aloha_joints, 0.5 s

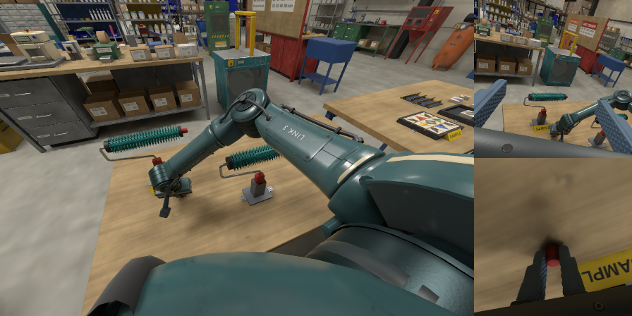R joints 89 3 -126 80 -109 58 -74, 517 -19 18, 35 -11 -93, 30 95 0, 17. L joints 11 65 87 132 -58 92 22, 207 340 563, 85 -52 -7, -51 -86 4, 110. Torso joints 403. Base. Head -29 44. Camera 101 -40 555, 63 -35 -69, -49 -87 0
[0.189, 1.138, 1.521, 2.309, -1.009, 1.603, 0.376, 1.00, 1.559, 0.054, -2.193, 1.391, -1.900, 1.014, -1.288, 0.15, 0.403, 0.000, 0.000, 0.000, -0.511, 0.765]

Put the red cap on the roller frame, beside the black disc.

[0.189, 1.139, 1.521, 2.309, -1.010, 1.602, 0.377, 1.00, 1.707, 0.385, -2.073, 1.642, -1.736, 0.979, -1.351, 0.08, 0.403, 0.000, 0.000, 0.000, -0.508, 0.764]
